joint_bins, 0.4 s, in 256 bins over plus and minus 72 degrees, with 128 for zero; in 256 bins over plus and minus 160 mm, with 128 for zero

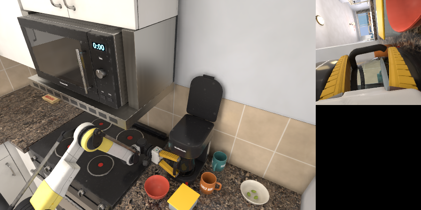R joints 9 54 145 -90 87 -2, 599 -351 117, -9 -100 0, -4 0 -100, 99. Torso joints 90. Camera -66 -647 1015, 70 44 -56, 54 -84 0

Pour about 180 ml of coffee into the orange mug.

128 127 127 128 128 130 204 128
